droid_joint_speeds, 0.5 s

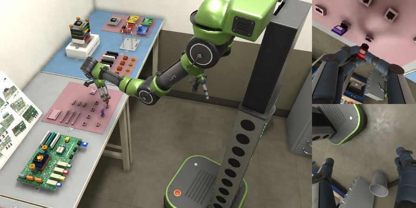R joints 35 19 33 -4 -109 -6, 293 -378 680, -26 18 -95, 83 -46 -31, 126, tips 0 -75 146, 12 74 147, -12 74 147. L joints 3 30 66 29 -90 135, 612 195 925, -36 1 -93, 61 -75 -24, 1, tips 0 9 142, 12 -17 147, -12 -2 142. Torso joints 715. Base. Camera -213 1034 2000, 37 -61 -70, -84 -54 2

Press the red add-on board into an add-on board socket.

[0.00, 0.00, 0.00, 0.00, 0.00, 0.00, 0.00, 0.000, 0.000, 0.000, 0.000, 0.000, 0.000, 0.000, 0.000, 0.000, 0.37, -0.63, 1.16, -0.06, 0.08, -0.48, 1.00, 0.000, -0.003, -0.003, 0.000, 0.004, -0.005, 0.000, -0.001, -0.001, 0.000, 0.000, 0.000, 0.000]
